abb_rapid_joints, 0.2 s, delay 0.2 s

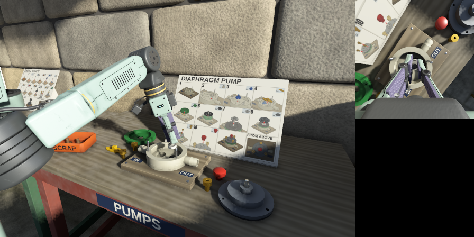R joints 112 99 -68 113 -87 97 -125, 511 -401 107, 18 -24 -95, -80 -60 0, 11. Torso joints 560. Base. Camera 7 -710 372, 82 47 -33, 49 -87 -1
MoveAbsJ [112.4,98.9,-67.6,113.2,-87.3,96.6,-125.1], vmax, fine, tool0;
g_MoveTo 10.8;
Set_torso [560.5];
Set_base [0.0,0.0,0.0];

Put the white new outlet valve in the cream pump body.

MoveAbsJ [113.1,97.0,-70.3,115.1,-90.1,94.7,-124.5], vmax, fine, tool0;
g_MoveTo 7.7;
Set_base [0.0,-0.1,0.0];
